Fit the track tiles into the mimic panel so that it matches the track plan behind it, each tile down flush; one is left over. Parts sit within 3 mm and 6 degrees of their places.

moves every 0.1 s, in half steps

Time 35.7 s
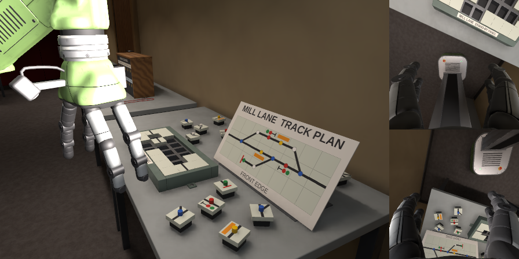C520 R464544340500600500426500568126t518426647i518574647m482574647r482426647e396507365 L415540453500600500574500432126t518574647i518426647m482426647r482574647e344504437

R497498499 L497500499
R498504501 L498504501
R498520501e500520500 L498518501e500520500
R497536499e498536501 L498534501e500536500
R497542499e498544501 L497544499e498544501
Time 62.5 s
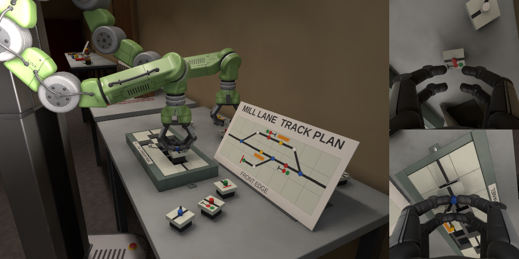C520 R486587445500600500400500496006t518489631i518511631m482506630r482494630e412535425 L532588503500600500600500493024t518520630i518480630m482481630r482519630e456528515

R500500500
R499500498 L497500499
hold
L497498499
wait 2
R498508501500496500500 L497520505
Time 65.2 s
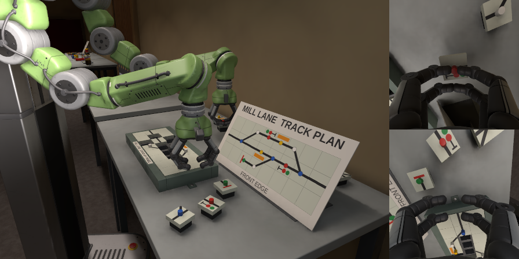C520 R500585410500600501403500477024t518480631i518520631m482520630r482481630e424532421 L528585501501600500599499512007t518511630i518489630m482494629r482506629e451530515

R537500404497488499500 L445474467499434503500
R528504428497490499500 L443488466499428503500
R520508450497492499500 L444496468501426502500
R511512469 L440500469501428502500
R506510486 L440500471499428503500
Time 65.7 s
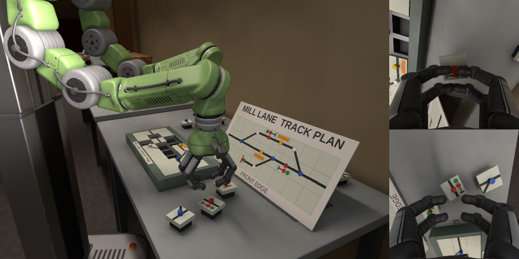C520 R507587391500600500405500469024t518480631i518520631m482520630r482481630e434530415 L513582492501600500571499571007t518511630i518489630m482494629r482506629e440536513

R501504496 L438500471498428501500
L437500472500428500500
R498498501 L435500472501428502500
R498498501500498500500 L437500474499430503500
L442500476498436501500
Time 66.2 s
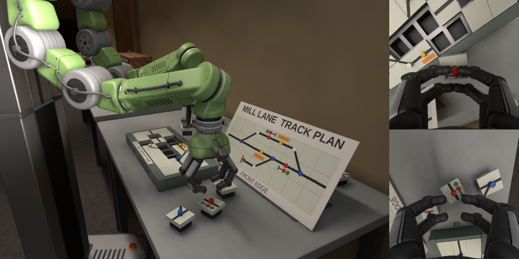C520 R508588390500600500405500469024t518480631i518520631m482520630r482481630e435530415 L496582484501600500510500600007t518511630i518489630m482494629r482506629e427541513

L450502480498444501500
L460512485499458503500
L470520491501470502500
L479522494500480500500
L488518495498490501500
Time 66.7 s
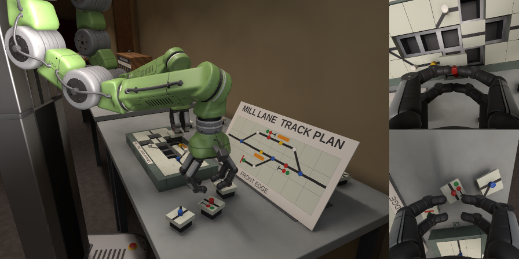C520 R508588390500600500405500468024t518480631i518520631m482520630r482481630e435530415 L486586479501600500473500596007t518511630i518489630m482494629r482506629e420544515

L494510500
L498502501500500500500
hold
hold
R497520503 L499502504
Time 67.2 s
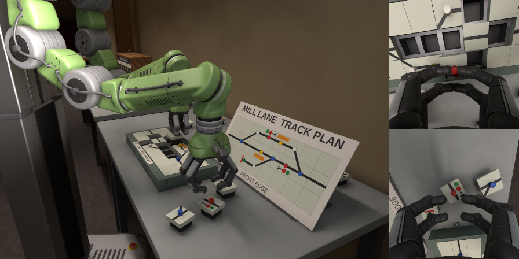C520 R508588390500600500405500468024t518480631i518520631m482520630r482481630e435530415 L485587479500600500471500596007t518511630i518489630m482494629r482506629e420545515

R497538505t500503500i500497500m500498501r500502501 L502506506
R497538505t500502499i500497499m500498500r500502500 L501510504
R499528503t500504498i500494497m500495498r500505498 L499512503
R498520501t500504500i500496500m500496500r500504500 L498514501
R498510501i500496501m500496501r500504501 L498518501
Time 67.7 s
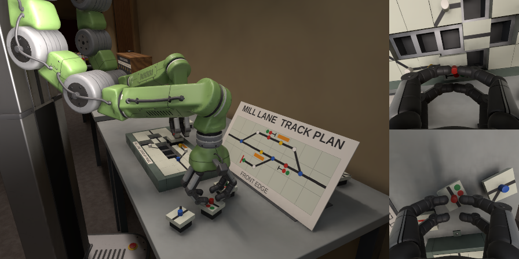C520 R508597391500600500405500468015t518484630i518515629m482516629r482485629e435533415 L486590480500600500472500596007t518511630i518489630m482494629r482506629e420545516

R496504501t500502501i500497501m500496501r500504501 L497522499
Rt500503500i500495500m500495500r500505500 L498522501t500495498i500507497m500506497r500494497
Rt500503500i500495500m500495500r500505500 L498516501t500498499i500503499m500502499r500498499
Rt500499500i500500501m500495500r500505500 L499510503t500501500i500499500m500499500r500501500
Ri500501500m500495500r500505500 Lt500502500
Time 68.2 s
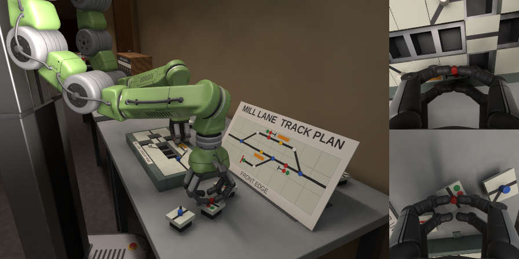C520 R507597391500600500405500468009t518487631i518512631m482510631r482491631e434533415 L486595479500600500472500596008t518512630i518488630m482493630r482506630e419546516

Rm500495500r500505500 Lt500502500i500498500m500498500r500502500
Rt500502499i500498499m500499499r500501499 L498494501t500503500i500498500m500498500r500502500
Rt500504499i500494498m500496497r500504497 L499486503i500498500
R499492503t500506497i500490495m500493494r500507494 L503472510t500507500i500493500m500490500r500510500
R499482503500502500500t500506497 L508462518t500505500m500489500r500511500
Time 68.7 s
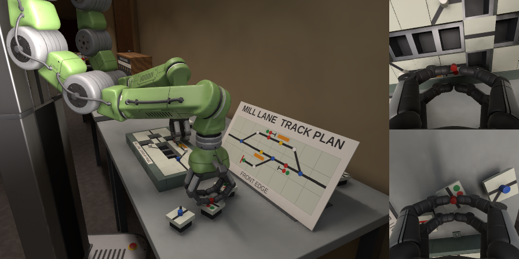C520 R507597391500600500405500468007t518487630i518511630m482506629r482494629e434533415 L486592480500600500472500596016t518516630i518484630m482489630r482510630e419546516

R495468510t500507497i500490496m500492496r500508496 L520460536i500496501m500491501r500509501
R488454523500504500500t500506497i500492496m500494497r500506497 L532464555500502500500r500505501
R481444546500506500500t500503499i500494498m500496499r500503499 L545478576
R473444567500510500500t500504498i500493497m500495498r500504498 L554492592500504500500
R464458591500514500500i500492496m500494497r500505497 L559498599500504500500m500499500
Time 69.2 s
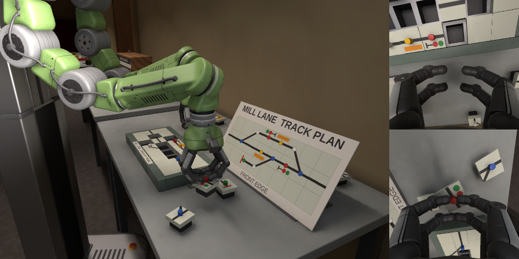C520 R504585400501600500404501473007t518488630i518511631m482506630r482494629e429531419 L497585497500600499473501596024t518520630i518480631m482481630r482520631e425543518

R455474611500518500500t500505497i500491495r500506496 L559498601502504499500
R450488619501520502500t500506497i500490495m500493496r500507496 L559498599502504499500
R450498619503520501500r500508496 L558498597502504499500
R451502616503518501500 L560498596501504497500
R452502614501518502500 L561498598501504497500
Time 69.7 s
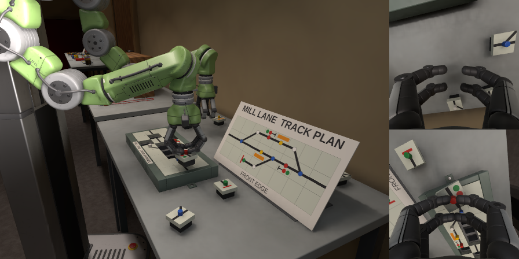C520 R491582431501600499400501491006t518488630i518510631m482506630r482494630e415533425 L513585524500600499477501597024t518520630i518480631m482480631r482520631e438539523

R456500606501518502500i500490494m500492495 L559500599502504499500
R460502592503516501500 L557498595502504499500
R470512570503512501500 L552498586
R476520552503508501500 L546498573501502497500
R484522530t500505497i500492495m500494496r500506496 L535504556
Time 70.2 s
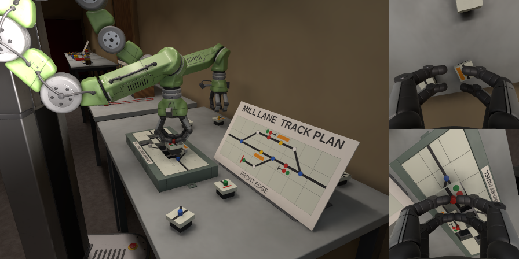C520 R482584454500600499400500504006t518488630i518510631m482506630r482494630e412535425 L528585549499600499480501598024t518520630i518480631m482480631r482520631e454531533

R492518515502502499500i500493496m500495497r500505497 L525508540501502497500
R495510506t500503499i500495498m500497499r500502499 L514510523
L507508510
R497500499 L501504504
Rt500503498i500495497m500497498
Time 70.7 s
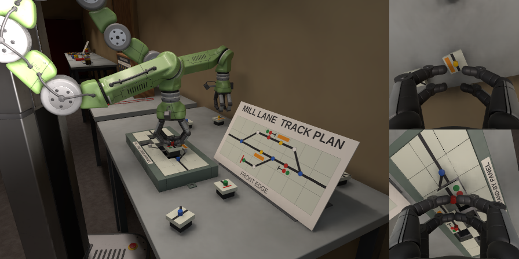C520 R481587456500600500400500504007t518487631i518511631m482506630r482494630e411537425 L533588556500600499481501598024t518520630i518480631m482480631r482520631e458529536

hold
hold
hold
hold
L499498496
hold
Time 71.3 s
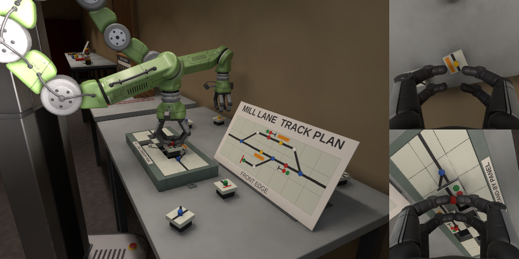C520 R481587456500600500400500504007t518487631i518511631m482506630r482494630e411537425 L533588555500600499481501598024t518520630i518480631m482480631r482520631e458529536

hold
hold
R497508499500502500500 L499520504
R497518497 L501540508t500497500i500503499m500503500r500497500
R497522497 L499540504t500498500m500503499r500497499
R497522499 L500528500502500499500t500496499i500506497m500506498r500494498
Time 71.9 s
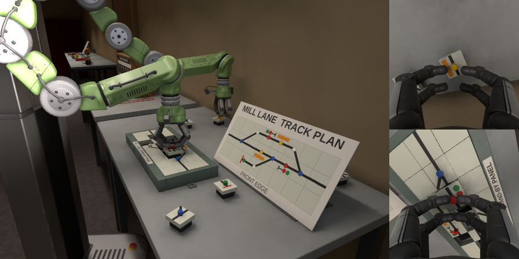C520 R481590456500600500400500505007t518487631i518511631m482506630r482494630e411538425 L533595556500600499481501598020t518518630i518482630m482482630r482518630e459529537

R499522498 L498518501t500497500i500504500m500504500r500496500
R497522499i500496498m500498499 L497510499t500497501i500504501m500504501r500496501
R497516499t500501500i500499500m500499500r500501500 Lt500497501i500503501m500503501r500496501
R497508499t500499500i500501500m500501500r500499500 L497500499t500497501i500504501m500504501r500496501
R499504498t500498500i500501500m500501500 Lt500497500i500505500m500505500r500495500
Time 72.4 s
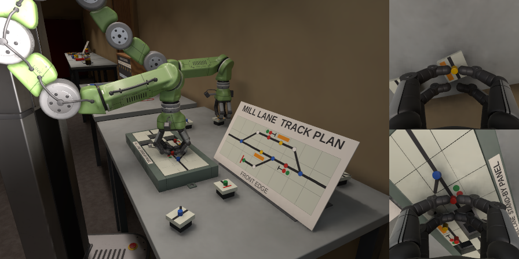C520 R481595455500600500400500505008t518487631i518511631m482507630r482493630e410539425 L533597556500600500481500598010t518513630i518487630m482487631r482512631e459529537

Rt500498500i500502500m500502500r500498500 Lt500499500i500499500m500505500r500495500
R497494499t500497500i500503500m500503500r500497500 Lt500501500i500499500m500505500r500495500
R499486498 Lm500505500r500495500
R501472491t500493500i500507500m500510500r500490500 Lt500499500i500503499m500501499r500498499
R500462479500498500500t500495500m500510500r500490500 Lt500496498i500506497m500504496r500496496
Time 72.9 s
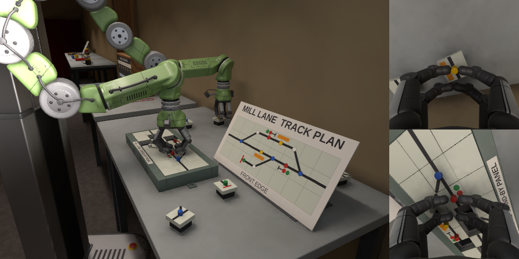C520 R481592455500600500400500505017t518482631i518515631m482512630r482489630e411538425 L533597557500600500481500598010t518513630i518487630m482493631r482506631e459529537

R502462460500494500500t500497500 L496494499t500494497i500510496m500507494r500493494
R505466437500490500500 L495484497500502500500m500508495r500493495
R508478413500488500500t500501500r500498500 L494466489499506498500t500494497i500509496r500493496
R509492394500486500500 L487452479500512500500r500492496
R510500386498484501500 L472446457500524500500
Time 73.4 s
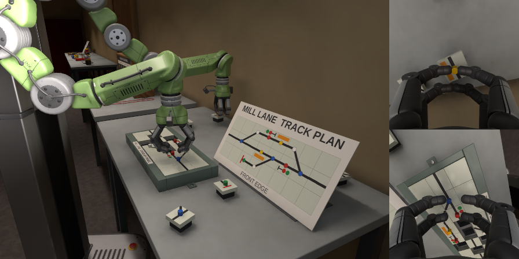C520 R483585436500600501400500496024t518480631i518520631m482520630r482480630e408535424 L532591555500600500486500599007t518512630i518489630m482494629r482505629e457530535

R511500388498484501500 L458444434500536500500i500509495
R507500410498486501500 L440458410501550502500
R505500431497490499500 L427476389501560502500
R505500442497492499500 L418490381501566502500
R506500439497492499500 L417496384499566503500
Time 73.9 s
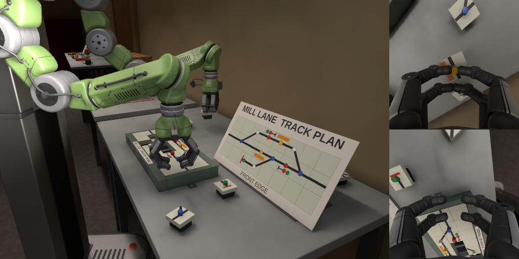C520 R486585412500600501401500484024t518480631i518520631m482520630r482480630e410534424 L516582529501600501533499594007t518512630i518489630m482494629r482505629e440537525

R508500420498488501500 L417500384499566503500
R510498400500486500500 L417502384499566503500
R510498400499486498500 L415502384499566503500
R508500412497488499500 L413500385499568503500
R506504433497490499500 L414500387498568501500
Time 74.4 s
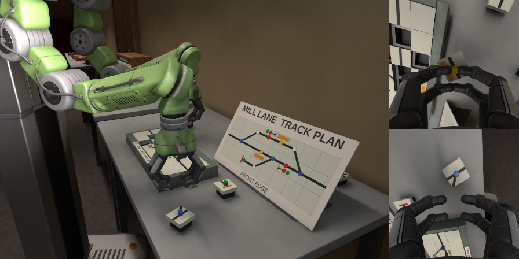C520 R488586388500600501404500473024t518480631i518520631m482520630r482480630e419532419 L493582498501600501582499557007t518512630i518489630m482494629r482505629e421540518

R504508453498494501500 L415500391498566501500
R502510472498496501500 L421500403499558503500
R500510487 L430502417499552503500
R499506496 L446512435499540503500
L460520454498528501500
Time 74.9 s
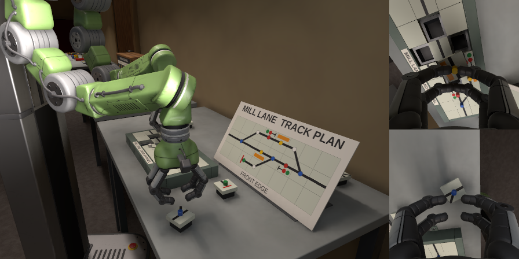C520 R489588380500600500405500469024t518480631i518520631m482520630r482480630e422532416 L474583473500600501600499509007t518512630i518489630m482494629r482505629e414540517

L474522472498518501500
L485520486498510501500
L492512494
L497502499498502501500
hold
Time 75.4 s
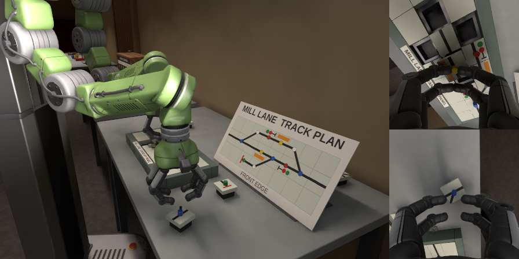C520 R489588380500600500405500469024t518480631i518520631m482520630r482480630e422532417 L470587468500600500600500499007t518512630i518489630m482494629r482505629e413542517

R498498501
hold
hold
L499498504
L499500504
hold
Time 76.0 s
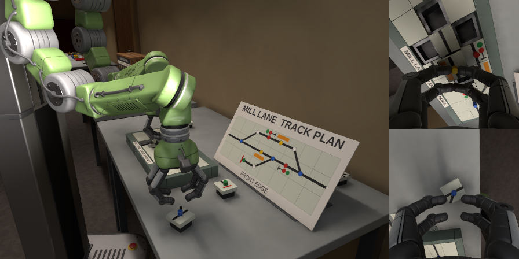C520 R489588380500600500405500469024t518480631i518520631m482520630r482480630e422532417 L470587469500600500600500499007t518512630i518489630m482494629r482505629e413542517

hold
hold
R497518503 L498508501
R497538503t500503500i500497500m500497500r500502500 L498516501500502500500
R497538503t500502499i500497498m500497499r500502499 L499520503
R499528503t500504498i500494497m500494498r500506498 L499522503
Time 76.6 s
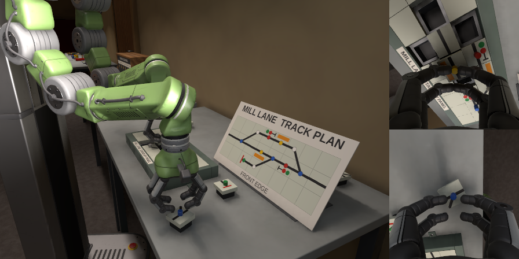C520 R489594380500600500405500469020t518482631i518518631m482518630r482481630e422534417 L470590469500600500600500498007t518512630i518489630m482494629r482505629e413543517

R499518503t500504500i500496500m500496500r500504500 L499522503
R498510501i500496501m500496501r500504501 L498520501t500495498i500507497m500506497r500494497
R498504501t500503501i500497501m500497501r500503501 L498516501t500498499i500503499m500502499r500498499
Rt500503501i500496501m500496501r500504501 L498510501t500501500i500499500m500499500r500501500
Rt500503500i500496500m500495500r500505500 L499504503t500502500
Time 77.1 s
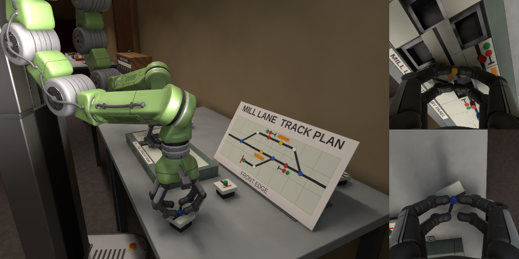C520 R489597380500600500405500469010t518487630i518513630m482512631r482487630e422535417 L470595469500600500600500498008t518512630i518488630m482493630r482506630e412544518

Rt500499500i500501500m500495500r500505500 Lt500502500i500498500m500498500r500502500
Rm500495500r500505500 L499494503t500503500i500497500m500498500r500502500
Rm500495500r500505500 L499486503
Rt500501500i500499500m500499499r500500499 L506472506t500507500i500493500m500490500r500511500
Rt500503499i500495498m500497497r500503498 L515462514t500505500r500511500
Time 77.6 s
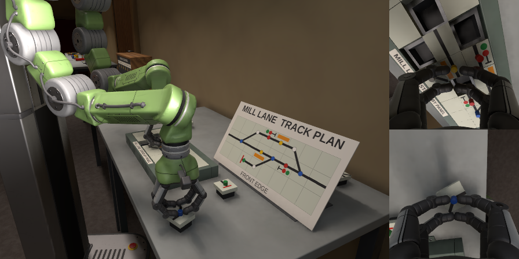C520 R489597380500600500405500469010t518487630i518513630m482506631r482493631e422535417 L471592469500600500600500498017t518517630i518484630m482489630r482510630e413543518

R496492501t500505497i500492496m500494495r500506495 L532460528500502500500m500491501r500510501
R497482503499498498500t500506497i500491495m500492495r500508495 L551464541
R501468510499496498500i500492496 L573478557
R503456522500492500500t500505498i500493497m500493497r500506497 L589492570502502499500r500501500
R505446542500484500500t500503500i500495499m500496499r500504499 L595498575
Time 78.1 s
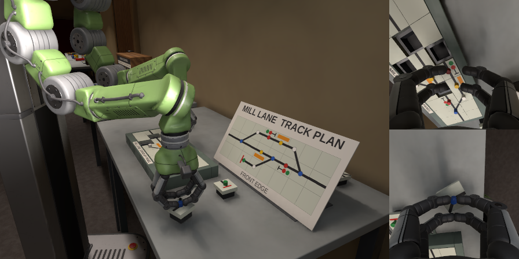C520 R489591382501600500406501466007t518488630i518511630m482505629r482494629e421534418 L488585482499600500600501497025t518521630i518480630m482480631r482520631e421540515

R505444563500476500500i500496499m500497499r500503499 L595498575499502498500
R506458586501466502500t500503499i500494498m500496498r500504498 L593498575
R504474606501458502500t500504497i500493496m500495497r500506497 L593498575501502497500
R498488612500456500500t500505497i500492496m500494497e476484518 L595498575e539492504
R493496611502454499500t500505496i500492495m500493496r500507496 L597498574501502497500
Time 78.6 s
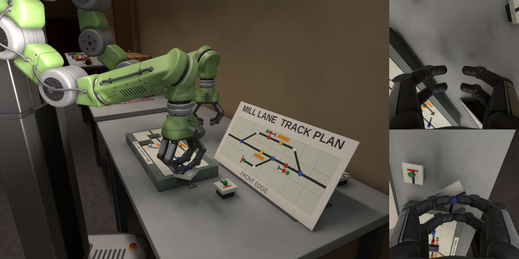C520 R491582406500600499422500437007t518488630i518511630m482505630r482494630e416529422 L514585502500600500600500495025t518521630i518480630m482480631r482520631e439536517

R485500612502454499500t500506496i500491495m500492495r500508495 L599498574502504499500
R481500611502456499500 L596498570
R474500609503456501500t500505497 L586498565
R466500605503454501500 L573498557499502498500
R457500604502454499500 L555502541
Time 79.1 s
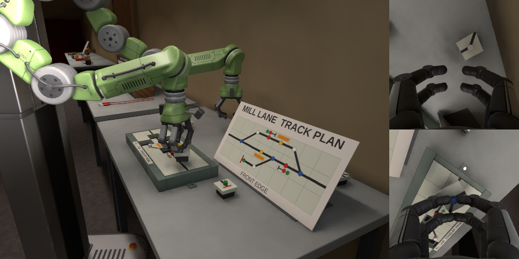C520 R485582436500600499456499410007t518489630i518511630m482505630r482494630e409529424 L539585521499600500600501493025t518521630i518480630m482480631r482520631e462524522

R454500601502456499500 L539508530
R454500588503460501500 L522510516501500496500
R457502575503464501500 L513510508
R463510556503474501500
R473520540503482501500
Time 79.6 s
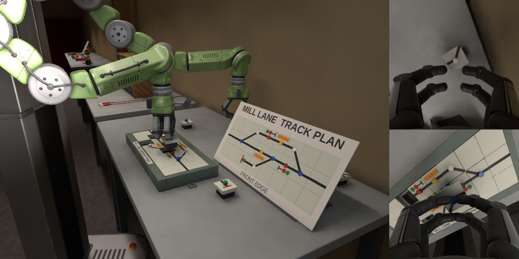C520 R474583459500600499490499401007t518489630i518511630m482505630r482494630e406529423 L545588526500600500600500493025t518521630i518480630m482480631r482520631e468520524

R483522524502488499500
R490520514502494499500t500503498i500494496m500495497r500505497
R495510506500498500500t500502499i500496498m500497499r500503499
hold
R497500499
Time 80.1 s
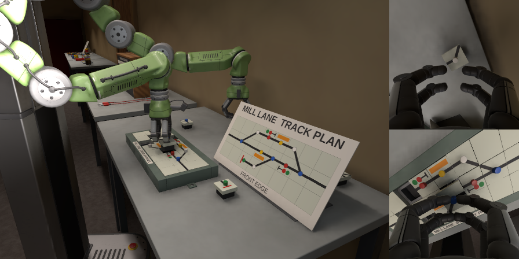C520 R472587462500600499495499400007t518488630i518511630m482506630r482493630e406530422 L545588526500600500600500493025t518521630i518480630m482480631r482520631e468520524

R497500499m500497498
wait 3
L497498499
hold
hold
R498508501502502499500 L502506506500496500500
R498518501502504499500 L503516510500494500500
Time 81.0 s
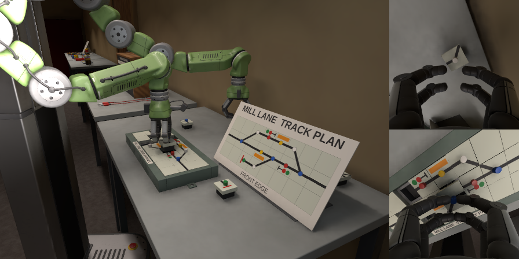C520 R472588462500600500495500400007t518488630i518511630m482506630r482493630e406531422 L546588526500600500600500494025t518521630i518480630m482480631r482520631e468520524

R498522501 L501522508500494500500
R498522501 L499526504500498500500t500497500i500502500m500503500r500497500
R498522501 L498526501t500498500i500502499m500503499r500497499
R497520499t500502499i500497499m500498499r500502499 L497524499t500496499i500505498m500506498r500494498
R497516499t500501500i500499500m500499500r500501500 L497518499t500496500i500504500m500504500r500496500
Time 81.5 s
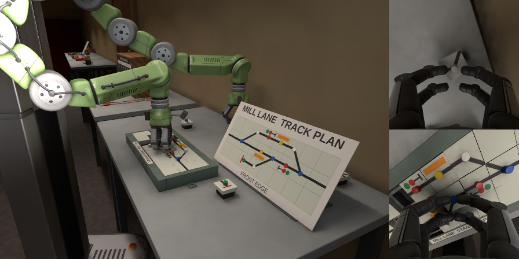C520 R472594462500600500494500400007t518488630i518511630m482506630r482493630e406533422 L546596527500600500600500496020t518518630i518482629m482483630r482517630e470519525

R499510498500500500500t500499500i500501500m500501500r500499500 L498510501m500504501r500496501
R500504500t500499500m500501500r500499500 L498504501t500497501i500503502m500504501r500496501
R498500501t500498500i500502500m500502500r500498500 Lt500497501i500504501m500504501r500495501
R497494499t500497500i500503500m500503500r500497500 Lt500497500i500504500m500505500r500495500
R499486498i500502500m500502500r500498500 Lt500496500i500505500m500505500r500495500
